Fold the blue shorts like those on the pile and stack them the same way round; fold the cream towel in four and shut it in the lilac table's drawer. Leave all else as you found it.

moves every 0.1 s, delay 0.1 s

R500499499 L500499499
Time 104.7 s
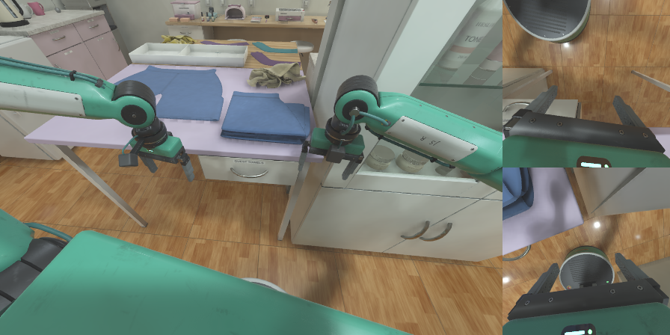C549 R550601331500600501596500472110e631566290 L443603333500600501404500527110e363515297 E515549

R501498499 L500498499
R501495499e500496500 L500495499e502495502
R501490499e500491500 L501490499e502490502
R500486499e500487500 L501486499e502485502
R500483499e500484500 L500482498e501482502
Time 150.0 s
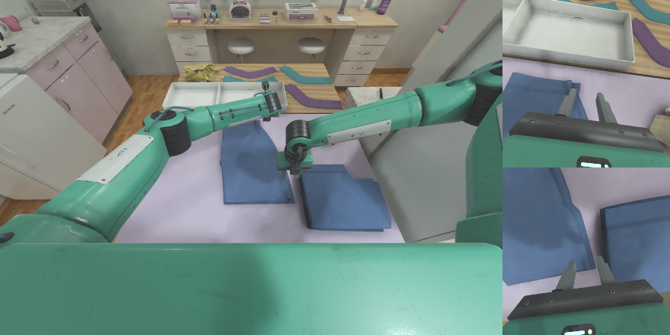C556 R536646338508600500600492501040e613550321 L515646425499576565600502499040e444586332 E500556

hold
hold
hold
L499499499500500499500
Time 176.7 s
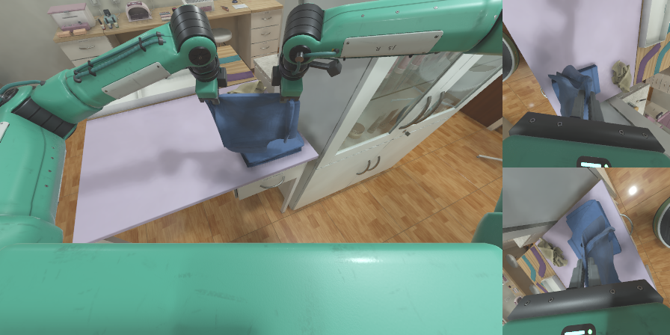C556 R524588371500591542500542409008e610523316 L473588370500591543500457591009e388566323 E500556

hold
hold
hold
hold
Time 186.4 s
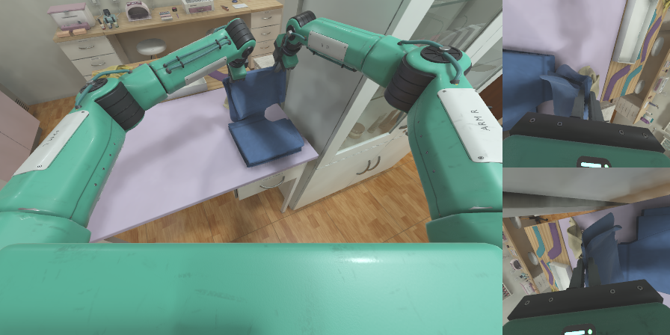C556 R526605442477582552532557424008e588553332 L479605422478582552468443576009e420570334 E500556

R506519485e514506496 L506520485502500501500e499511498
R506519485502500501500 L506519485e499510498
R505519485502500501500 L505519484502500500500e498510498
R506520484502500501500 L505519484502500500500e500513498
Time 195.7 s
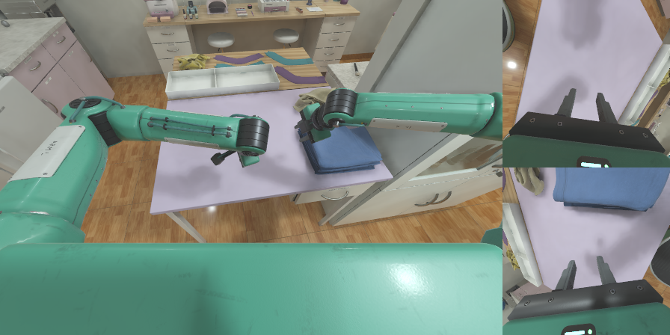C556 R545622369480587546534550420041e638554303 L490625349481586547466449579040e410576331 E500556

B524501510
B534503515
B543504520
B548505522
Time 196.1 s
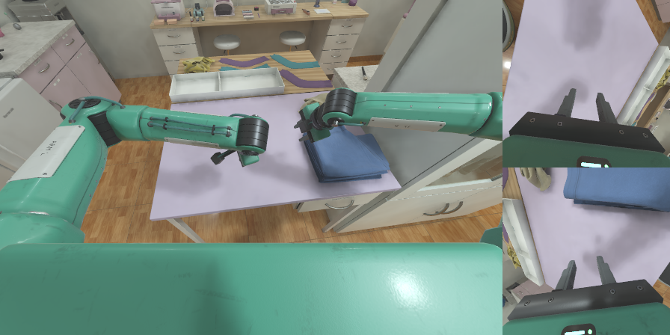C556 R543623369479587545534550420041e635554304 L489626349480586546466449579040e407576331 E500556

B550505523
B549505523
B546504522
B540503519
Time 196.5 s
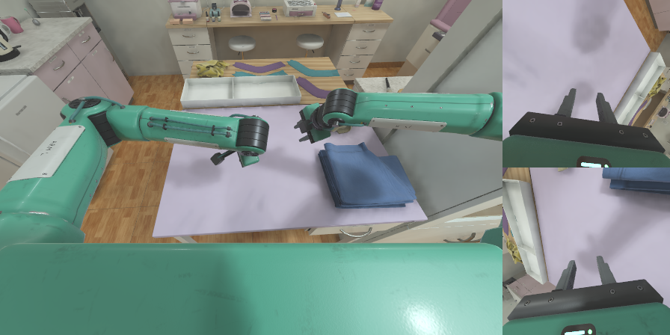C556 R544623368479587545534550420041e636554302 L489626348480586546467450580040e408576330 E500556

B532503515
B522502510
B510501504
hold
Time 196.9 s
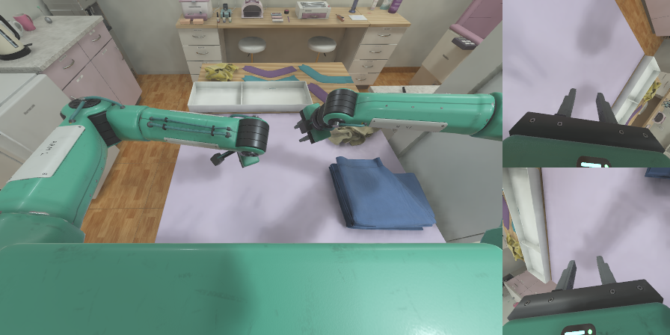C557 R544623367480587545534550420041e637554301 L489626347480586546466450580040e408576329 E500556

hold
hold
hold
hold
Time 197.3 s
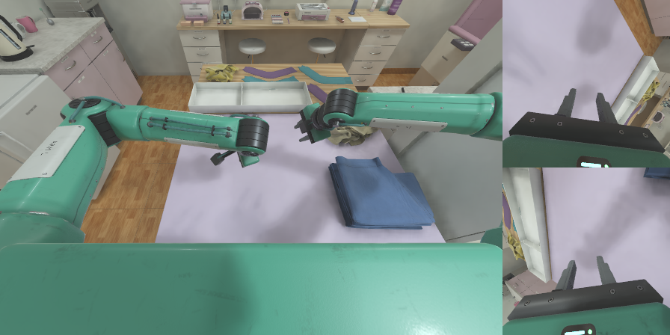C556 R544623369479587546534550420041e636554303 L489626349480586547467449579040e408576331 E500556

hold
hold
hold
hold
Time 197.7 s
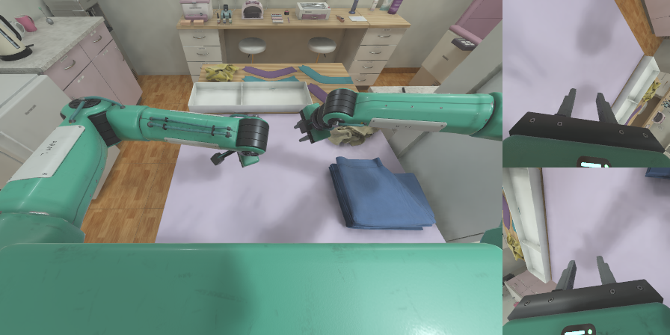C556 R544623368479587545534550420041e636554303 L489626348480586546467449580040e408576331 E500556

R509498502500506503500
R518498506500513507500
R523497507501515508500
R523497506501515508500
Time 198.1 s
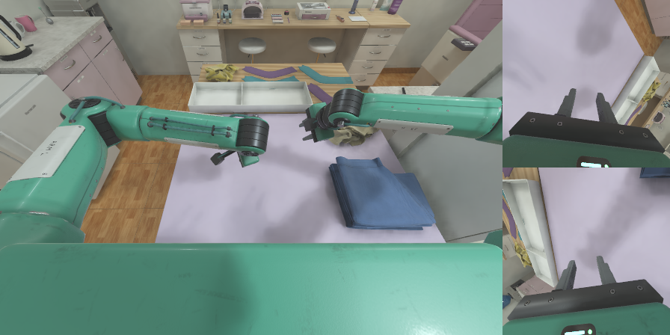C556 R550622371480585549517552416041e640556298 L489626348480586546467450580040e408576330 E500556

R522497506501515508500
R522497507500515508500
R522497507500515508500
R522497506501515508500
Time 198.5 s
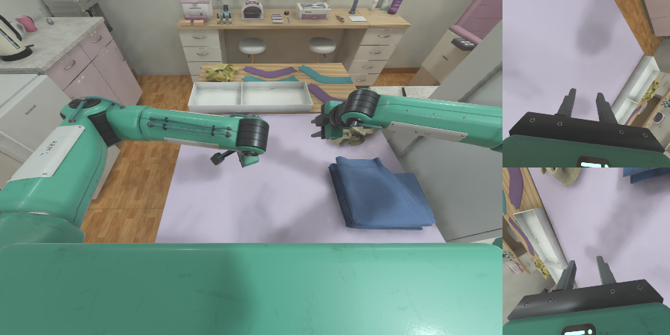C556 R560622374481582553492553416041e645558291 L489626348480586546467449580040e408576331 E500556

R523497506501515508500e508503487
R523497507501515508500e508500488
R522497507501515508500
R522497506501515508500
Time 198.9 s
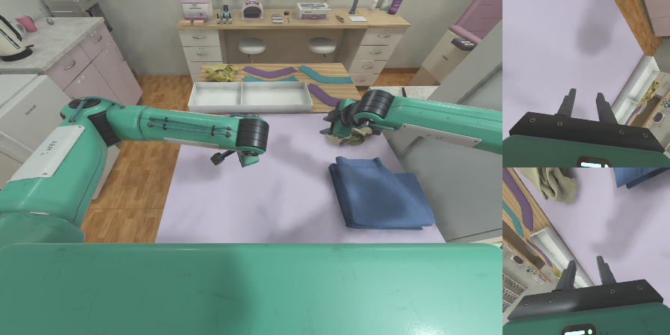C556 R571620377483579558467551421041e649559285 L489625348480586546467450580040e408576331 E500556

R522496506500515508500
R523497506500515508500
R522497506501515508500
R523497506501515508500
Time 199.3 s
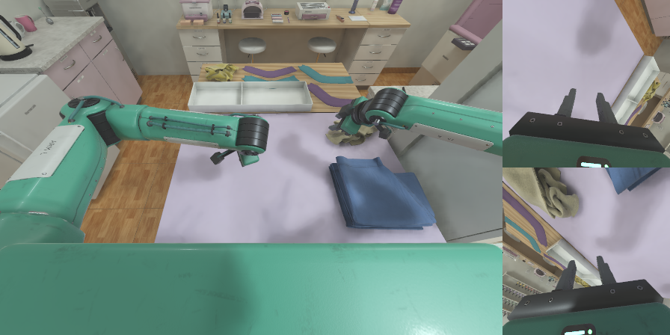C556 R581619380487577562444546431041e651560280 L489625348480586546467449580040e408576331 E500556

R522497506500515508500
R523497506501515508500
R523498506501515508500
R523498506500515508500e501499497
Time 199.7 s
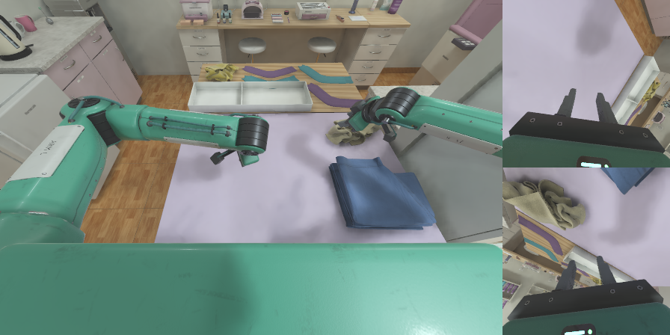C556 R591619383491575565424538446041e653561276 L489625348480586546467449580040e408576331 E500556

R523496507501515508500
R522496506501515508500
R522497505500515508500
R523497506500515508500
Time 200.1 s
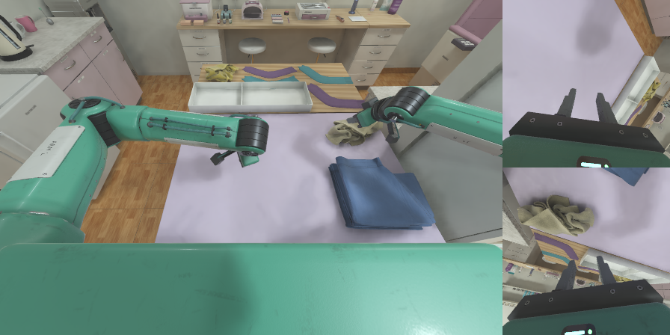C556 R601618386497575567410527465041e654562273 L489626348480586546467449580040e408576331 E500556

R523498506501515508500
R523497506501515508500
R523497505501515507500
R523497505500515507500
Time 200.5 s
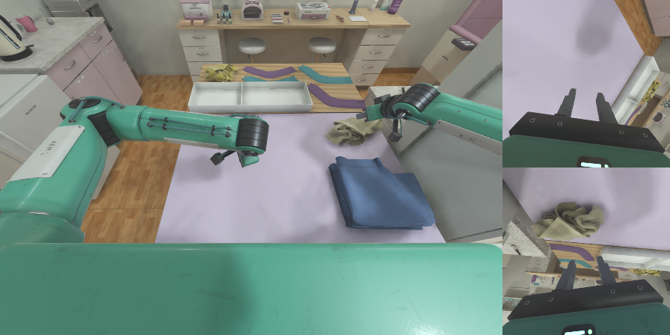C556 R612618389503574567402516487041e655562272 L489626348480586546467449580040e408576331 E500556

R522497506500515508500
R522497506501515508500
R523497505501515508500e499498503
R522497504501514507500
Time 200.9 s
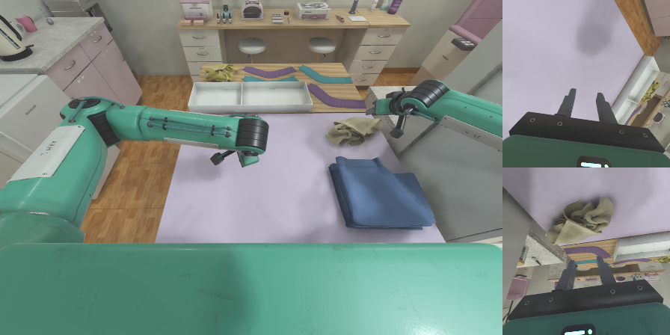C556 R622617392509574566400503509041e655562271 L489626348480586546467449580040e407576330 E500556

R513497503500509505500
hold
hold
hold
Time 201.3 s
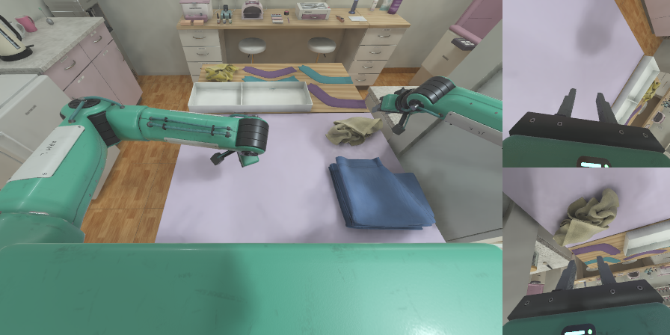C556 R626617393510575565401499517041e655562272 L489626348480586546467449580040e407576330 E500556

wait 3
R498498498
hold
hold
R499499499
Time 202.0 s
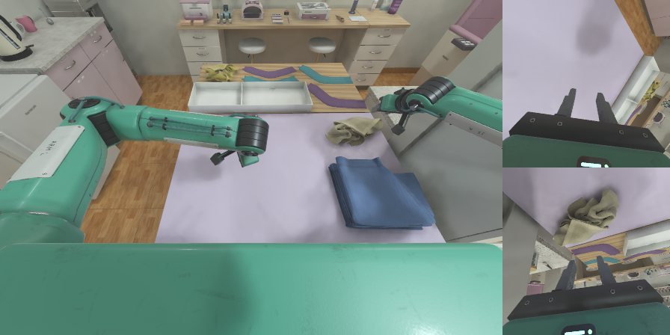C556 R625617393510575565401499517041e655562272 L489626348480586546467449580040e407576331 E500556

hold
R501499498501497497500
R506499497501491493500
R509499495500487491500
R510499495500486490500
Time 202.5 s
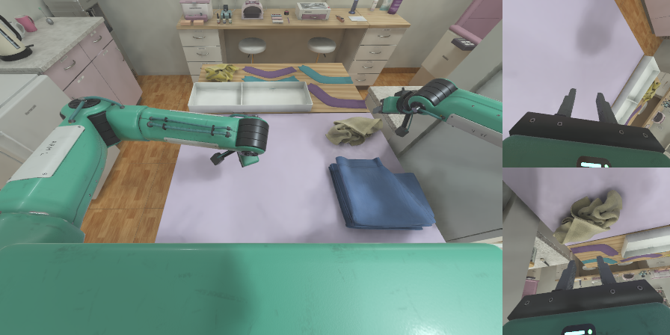C556 R628617392509574567400507506041e656562269 L489626348480586546467449580040e408576330 E500556

R509500496501486490500
R508502496501486490500
R508502496500487489500
R508502496500487489500
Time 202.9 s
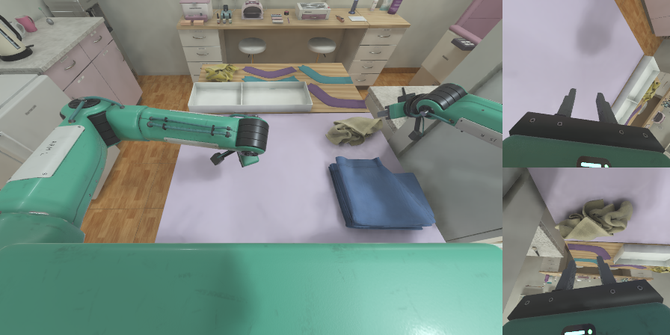C556 R632618391507572569404523486041e657562266 L489626349480586546467449580040e407576331 E500556

R507503497500486490500
R507505497500486490500
R506505497501486490500
R505505497501486490500
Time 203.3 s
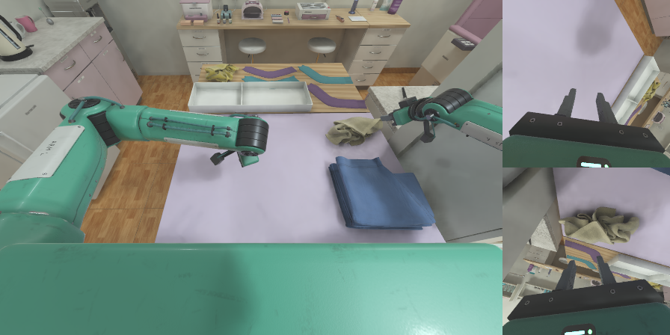C556 R635621390503571570413537466041e658562263 L489626349480586546467449580040e407576331 E500556

R505505497501486490500
R504505497500487490500
R504506498500487489503
R503507498500486490500
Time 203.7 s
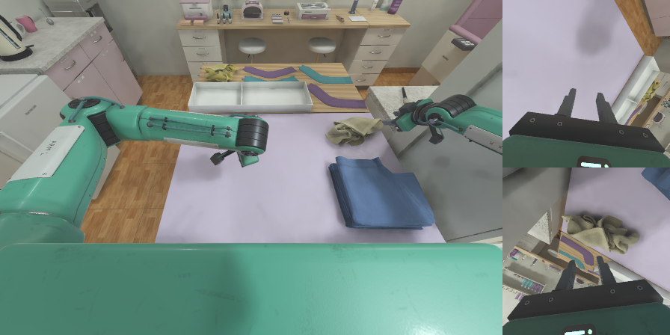C556 R638624389500570571429550451041e658562262 L489626349480586546467449580040e407576331 E500556

R502508498501486490500
R502508498501486490500e499499505
R501508498500486490500e499498504
R500507498500486489500e499499504
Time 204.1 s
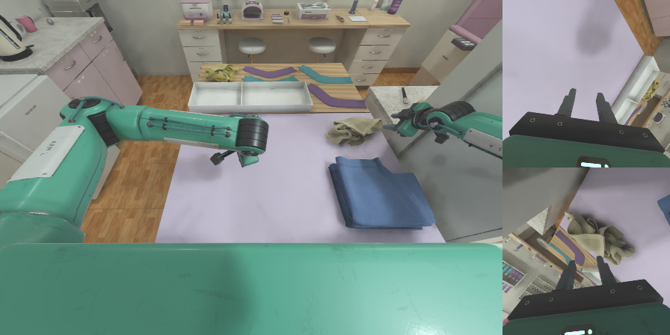C556 R639628389496570571449559438044e658562262 L489626349480586546467449580040e407576331 E500556

R499509498500487489500
R499509499501487490500
R499510501501486490500
R500512503501486489500
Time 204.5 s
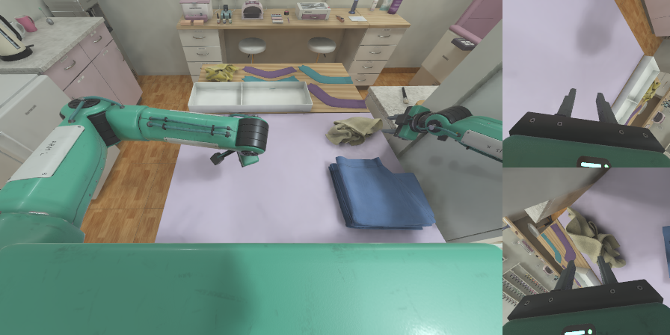C556 R639632389493571570473566430044e657562264 L489626349480586546467449580040e407576331 E500556

R500516508501487489500
R500519513501487489500
R500520517502487489500
R500521518502486490500
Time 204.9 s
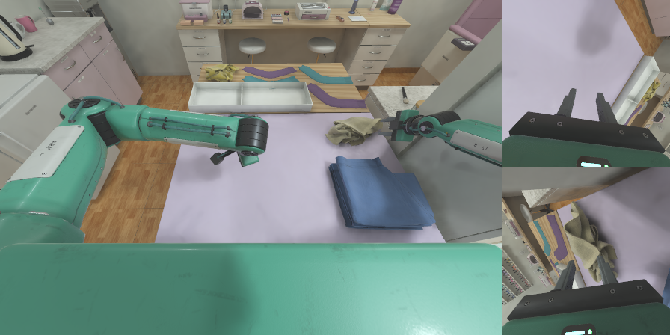C556 R640641395490571570498570429044e655565271 L489626349480586546467449580040e407576331 E500556

R500516514501489492500
R499507506
R499500500
hold
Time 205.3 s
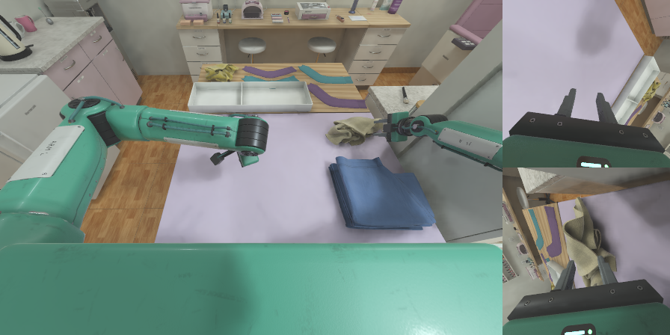C556 R640646399489571570510570430044e653568275 L489626348480586546467449580040e407576330 E500556

hold
R497507505
R495516512
R494518515
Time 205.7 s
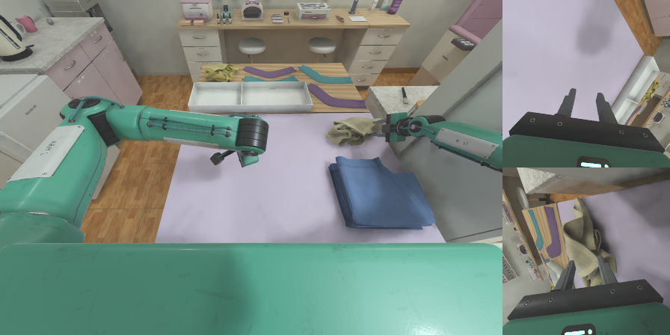C556 R639649402489571569510570430044e651570279 L489625349480586546467449580040e407576331 E500556

R495516514
R496512513
R497509511
R497505509
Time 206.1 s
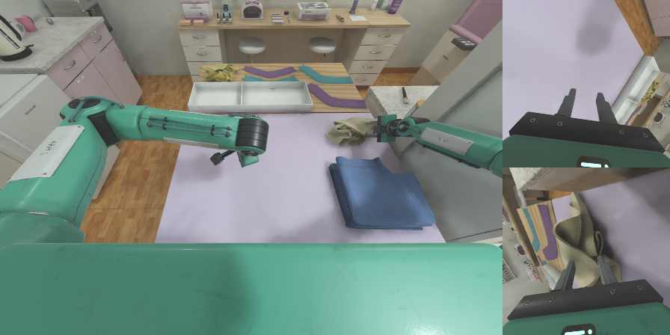C556 R638655408489571570510570430044e647575286 L489626348480586546467449580040e407576330 E500556

R497504506
R498501503
hold
hold
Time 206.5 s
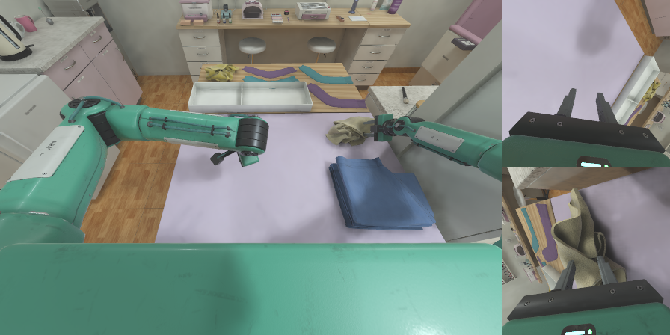C556 R638657410489571570510570430044e645576288 L489626348480586546467449580040e407576330 E500556

hold
hold
hold
R499497500
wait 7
R498498500500500500490
R498498501500500500490
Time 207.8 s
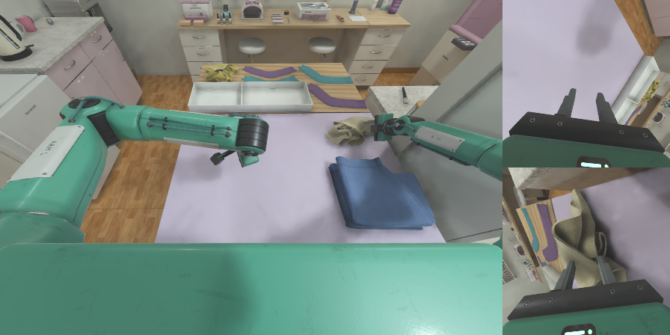C556 R638657410489571570509570430044e645576288 L489626348480586546467449580040e407576330 E500556

R498497501500500499490
R498497500500500499490
hold
R499498499
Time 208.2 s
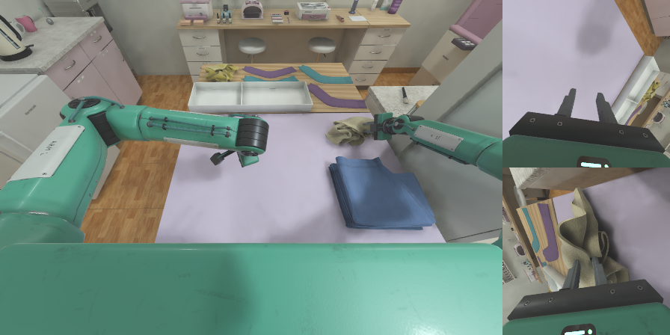C556 R638656411489571569510570430024e645576288 L489626348480586546467449580040e407576330 E500556

R499498499501500500490
R499498499
R499497499500500500500
hold
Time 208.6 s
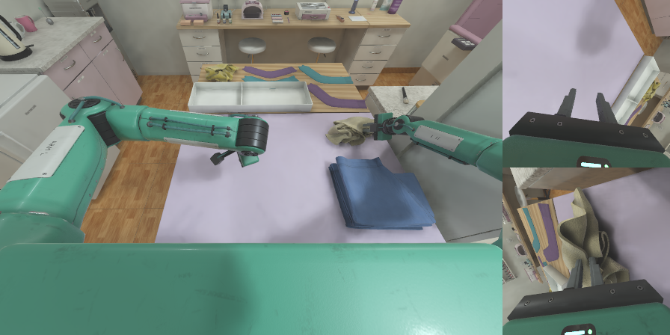C556 R638656411489571570510571430014e645576288 L489626348480586546467449580040e407576330 E500556

hold
R498498499500500500493
R499498499500500500493
hold
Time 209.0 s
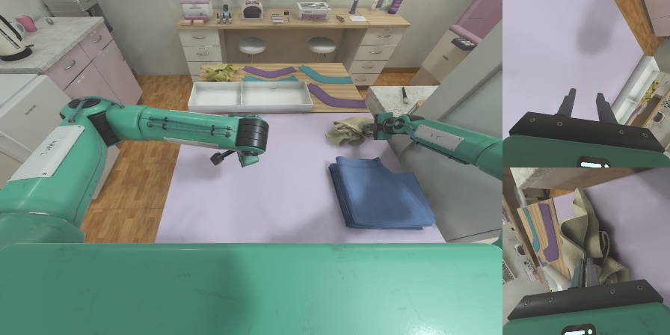C556 R638656411489571570510570430005e645576288 L489626348480586546467449580040e407576330 E500556

hold
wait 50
R496484499 L495498498502503499500
R494468500e504482499 L491497497503506499503
R492461500e504478500 L488496496504507499500
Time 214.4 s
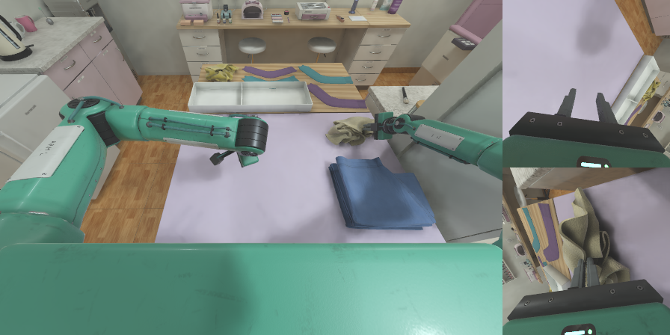C556 R637652411489571570510571430005e645572287 L488625348482586548469448580042e404575329 E500556

R491463500e503483499 L488497496504507499500
R489466500 L489497497504507499500
R488468501 L490497497504507499500
R487468501501501500500 L490497497504508498500
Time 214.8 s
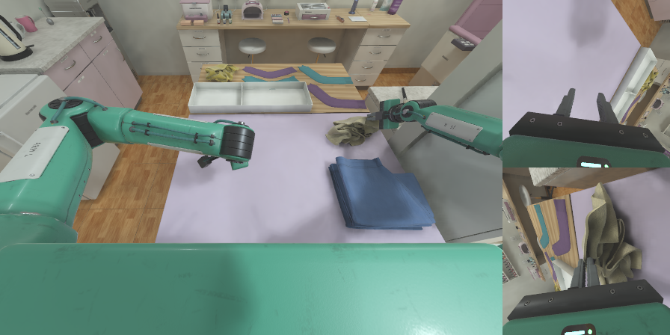C556 R633637412489571570510571430005e648565286 L483624347489583555476444579043e397574327 E500556

R485468501 L489496497504508498503
R482469501501501500500 L488496496504507499500
R480470501 L489496496504507499500
R478471501501501500500 L490497497504507499500
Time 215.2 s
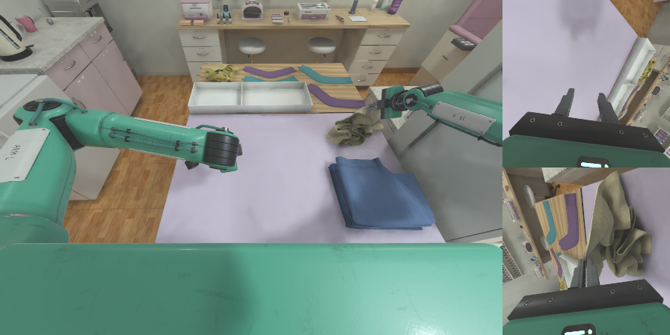C556 R627624413490570571509571430005e649560285 L479623346497579561484439578046e388572323 E500556

R476471501 L490497497504507499500
R474472500501501500500 L490496496504507499500
R473472500501501500500e496489506 L489496496504507498504
R472473500501501500500e495489508 L489497496504507498500
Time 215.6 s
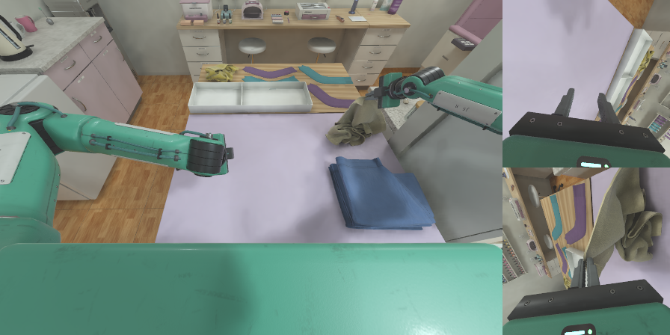C556 R617613413491569572508572431005e648556286 L475622345505575566491435575048e380571318 E500556

R471473499501501500500e495491508 L489497496504507499500
R472474499501501500500e495491507 L490496497504507499500
R473474499502501500500 L490496496504507499500
R473475499 L490497495503507499500
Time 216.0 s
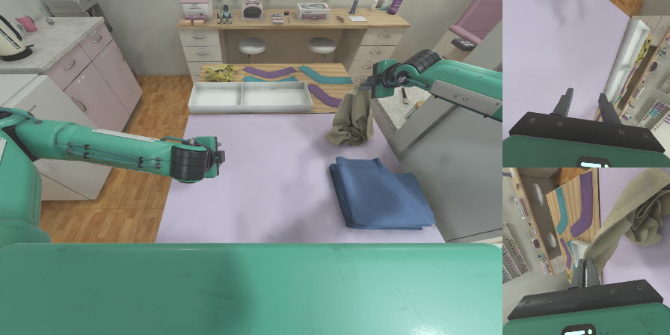C556 R606602414492568573507573432005e647552289 L471620344513571569498431572050e371570311 E500556

R473474499 L490496496504507498504
R473475499502500501500 L490496496504507498500
R472475498 L490496495504508499500
R472476497502500500500 L490496496504508499500
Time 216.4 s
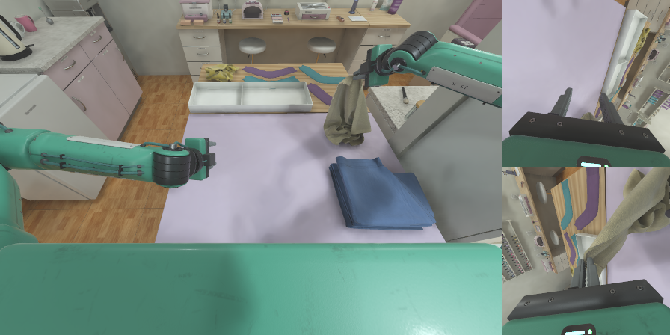C556 R594591414492566574506575434005e644549292 L467619343522567571504427568054e362569302 E500556

R472476496503500500500 L490497496504507499500
R470478495503500500500 L490497496504507498500
R470478495502500500500e491489510 L490496496504507498503
R470478494502500500500 L490496496504507499500
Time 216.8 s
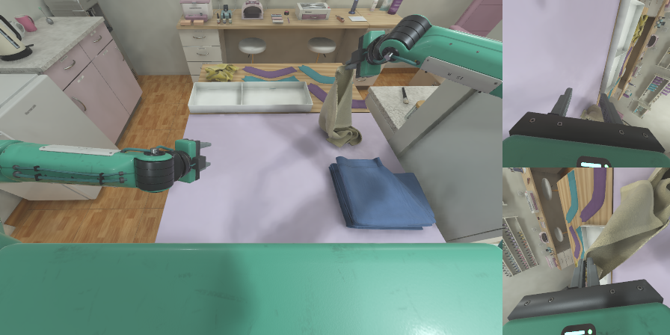C556 R582582412492564577506577437005e641545296 L463618342531562572510423562054e354568292 E500556

R470477494502500500500 L490496495504507499505
R471478493502500501500 L491496496504507499500
R471478492503500501500 L491496496504507499500
R472479491503500500500 L491496496504508498500
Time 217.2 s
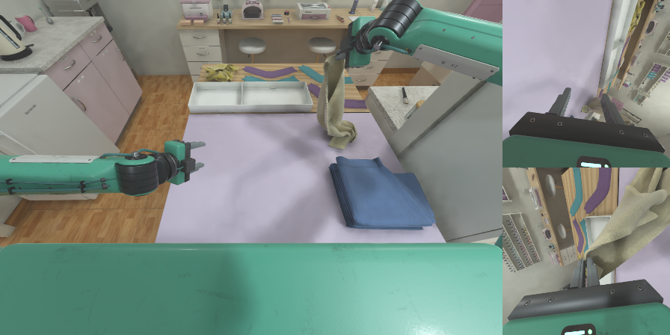C556 R569572410492561578505579439005e638541300 L459616340539557572516419556059e347566281 E500556

R473477491502500500500 L490496495504508498500
R474476490502500500500e489487509 L490496495504507499500
R476477490502500500500e489486508 L491496495504507499503
R478477489502500500500 L491497495504507499500
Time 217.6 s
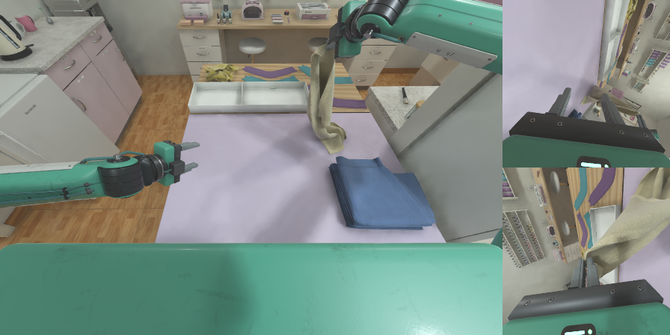C556 R558563406492559580505581441005e634536303 L455615339548552570520415550061e342564269 E500556

R478477488502499501500 L491497495504507499500
R479476487502498501500 L491496495504507499500
R480475486502498500500 L490496495504507499503
R480475485502499500500 L490496495504507498500
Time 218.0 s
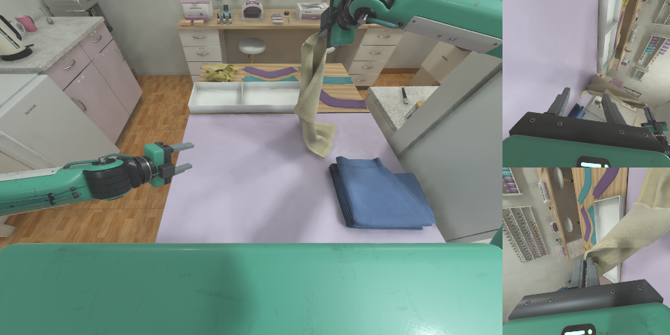C556 R548553402490557582506582444005e630532305 L450614337557548567524412542065e339562258 E500556

R480475484502499501500 L491496495504507498500
R480475483502498501500 L491497495504508499500
R482474482502498500500e492485501 L491497495504508499500
R483474481502498500500e492484500 L491497494503507499500
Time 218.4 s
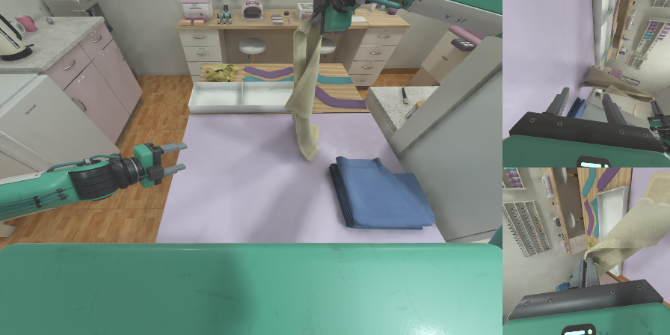C556 R540543395488554583506584446005e627526306 L446613335565542563526410534065e338561249 E500556

R483476480502498500500e493486500 L492496495504506499503
R490485487 L495496498503504499500
R498494495 L499498499
hold
